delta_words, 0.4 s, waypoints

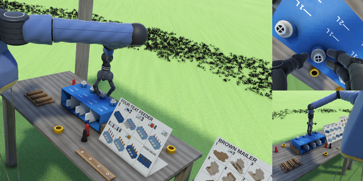R -97 903 1797, 0 100 0, -99 0 13, 44, tips 0 -34 177, 15 33 178, -15 33 178. Base. Camera 1093, 6 43 90, 99 -14 0

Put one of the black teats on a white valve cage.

R left 9 up 23 near 45 tipaway 0 open 4t500498500i500502500m500502500
